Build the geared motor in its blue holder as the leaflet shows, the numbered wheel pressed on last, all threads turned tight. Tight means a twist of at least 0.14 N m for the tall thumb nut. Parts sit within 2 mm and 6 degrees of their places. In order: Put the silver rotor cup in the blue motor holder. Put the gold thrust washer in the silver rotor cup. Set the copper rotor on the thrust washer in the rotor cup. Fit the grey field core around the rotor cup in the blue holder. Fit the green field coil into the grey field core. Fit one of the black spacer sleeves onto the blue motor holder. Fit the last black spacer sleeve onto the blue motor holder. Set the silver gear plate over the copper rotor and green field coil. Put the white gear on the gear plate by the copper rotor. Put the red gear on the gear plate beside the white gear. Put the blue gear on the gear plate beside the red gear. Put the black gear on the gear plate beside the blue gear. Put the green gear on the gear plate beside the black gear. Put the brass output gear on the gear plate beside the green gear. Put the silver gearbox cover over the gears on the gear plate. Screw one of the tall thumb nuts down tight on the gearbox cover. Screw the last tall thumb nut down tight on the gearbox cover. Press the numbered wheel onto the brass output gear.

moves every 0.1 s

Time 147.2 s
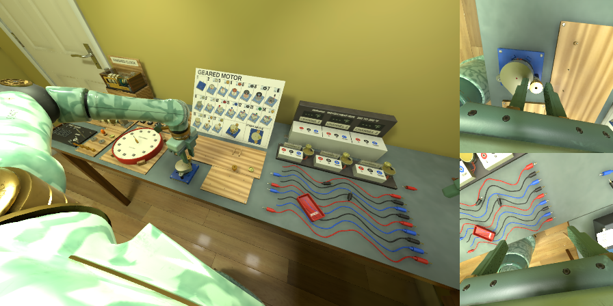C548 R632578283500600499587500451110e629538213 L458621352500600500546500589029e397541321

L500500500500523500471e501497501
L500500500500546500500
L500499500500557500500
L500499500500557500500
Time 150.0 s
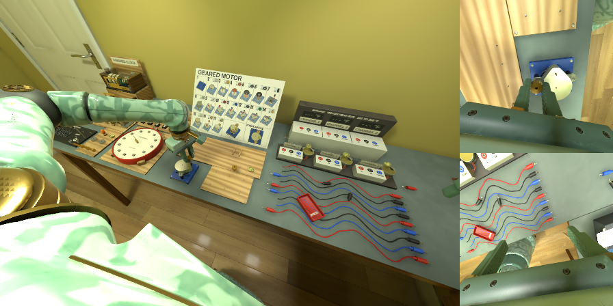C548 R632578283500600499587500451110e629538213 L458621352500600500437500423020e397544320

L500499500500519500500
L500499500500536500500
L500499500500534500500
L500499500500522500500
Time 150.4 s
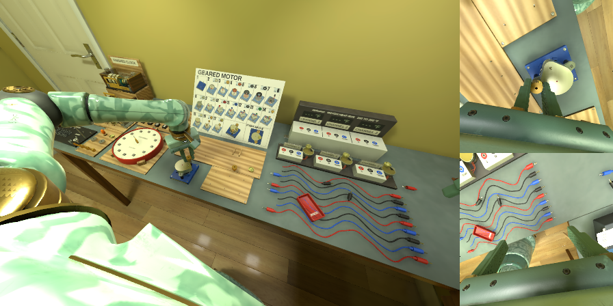C548 R632578283500600499587500451110e629538213 L458621352500600500412500453020e397544320

L500499500500510500500
hold
L500499500500500500500
hold
L500499500500501500500
L500499500500504500500
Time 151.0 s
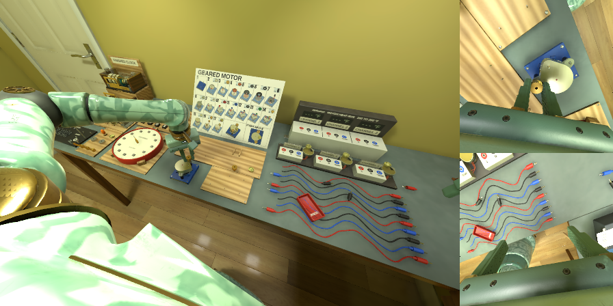C548 R632578283500600499587500451110e629538213 L458621352500600500409500458020e397545320

L500499500500507500500
L500499500500511500500
L500499500500512500500
L500499500500509500500
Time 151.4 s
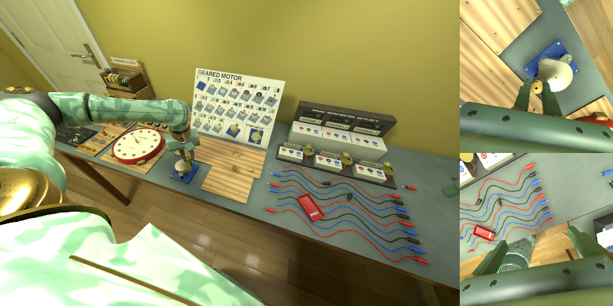C548 R632578283500600499587500451110e629538213 L458621352500600500404500471020e397545320

hold
hold
L500499500500519500500
L500499500500538499500
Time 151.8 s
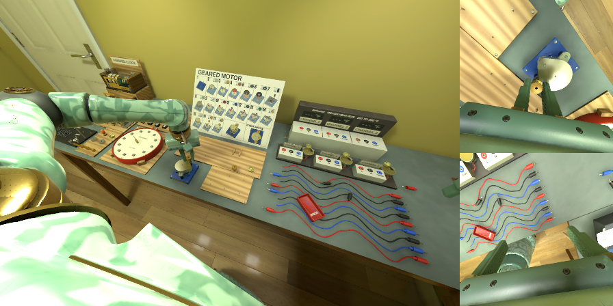C548 R632578283500600499587500451110e629538213 L458621352500600500401500483020e397545320

L500499500500547499500e500498500
L500499500500547499500
L500499500500548499500
L500499500500548499500
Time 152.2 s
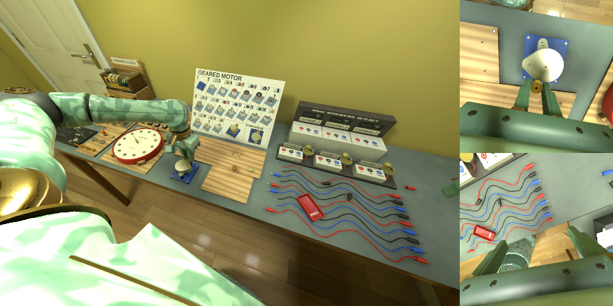C548 R632578284500600499587500451110e629538213 L458621353500600500413500549020e397545320

L500499500500548499500
L500499500500546499500
L500499500500534499500
L500499500500518500510
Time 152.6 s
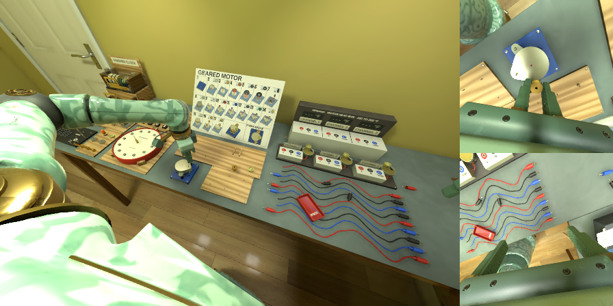C548 R632578284500600499587500451110e629538213 L458621353500600500457500590020e397546320

L500499500501488500509
L500500499500460500500
L499500499500445500500e499496500
L500500499500442500500
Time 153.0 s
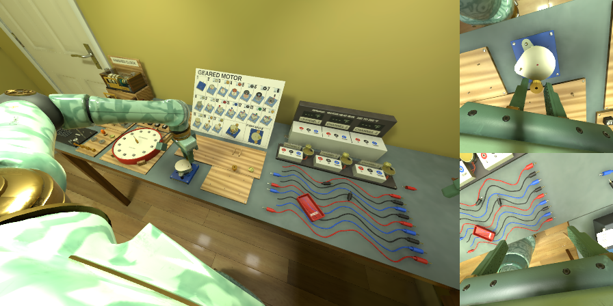C548 R632578284500600499587500451110e629538213 L458621353500600500424500565029e397545320

L500499499500442500500
L500499499500443500500
L500499500500443500500
L500500500500442501500
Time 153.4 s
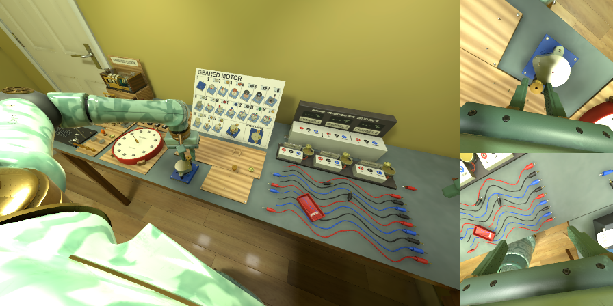C548 R632578283500600499587500451110e629538213 L458621352501600500401501488029e396545320

L500500500500442501500
L500500500500443500500e501496501
L500499499500443500500
L499500499500443500500
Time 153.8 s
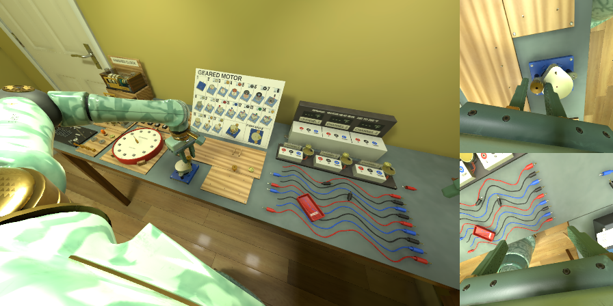C548 R632578284500600499587500451110e629538213 L458621353500600500441500419029e397544320

L500500499500443500500
L500500500500442500500
L500500500500443500500
L499500500499443500500
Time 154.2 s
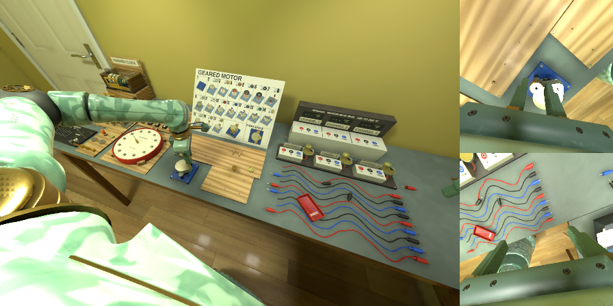C548 R632579284500600499587500451110e629538213 L458621353500600501519500402029e397544320

L499500499499443500500e502495502
L500499499500442501500
L501499500500442501500
L500500500500443500500
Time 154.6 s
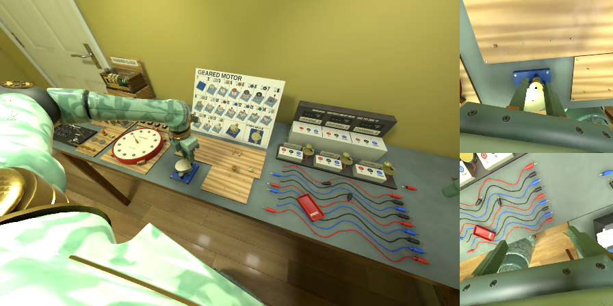C548 R632578283500600499587500451110e629538213 L458621352500600500585500447029e397542321

L499500500500443500500
L499500499500443500500
L500499499500442500500
L500499499500442500500
